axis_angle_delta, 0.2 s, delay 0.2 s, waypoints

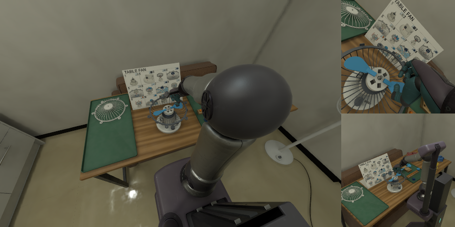R 472 -39 187, -3 -1 -100, 99 15 -3, 10, tips 18 29 106, 18 65 108, 6 44 73, -10 40 63, -21 39 57. Base. Camera 12 131 706, 59 -18 -79, -30 -95 0

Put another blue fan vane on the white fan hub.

position: 2.8 -5.4 -0.1; rotation: -0.85 -0.13 -0.51 3.9; gripper: 1.0; thumb: 0.0 -0.1 0.0; index: 0.0 0.0 0.0; middle: 0.0 0.0 0.1; ring: 0.0 0.0 0.2; little: 0.0 0.0 0.2
base: 0.0 -0.1 0.0
